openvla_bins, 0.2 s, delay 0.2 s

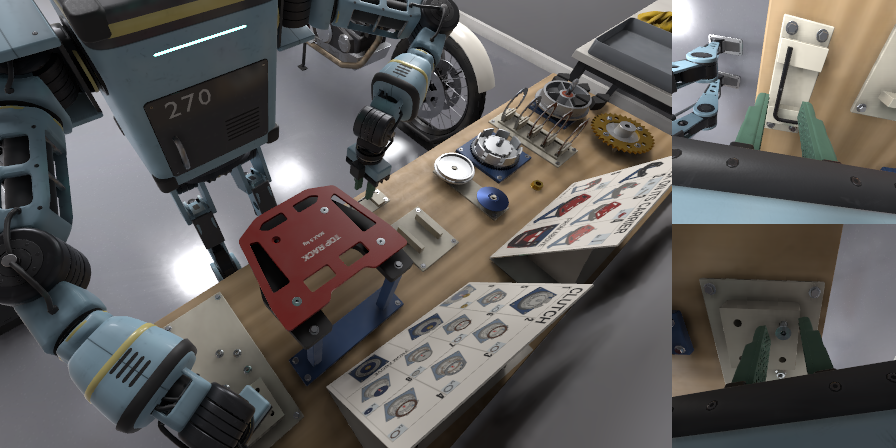R -157 364 614, -4 56 83, -59 66 -47, 31. L 74 -91 930, -4 58 82, 63 65 -43, 31. Base. Camera 771, 5 -57 -82

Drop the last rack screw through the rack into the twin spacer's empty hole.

128 128 128 128 128 128 0 128 128 128 128 128 128 72 128 128 128
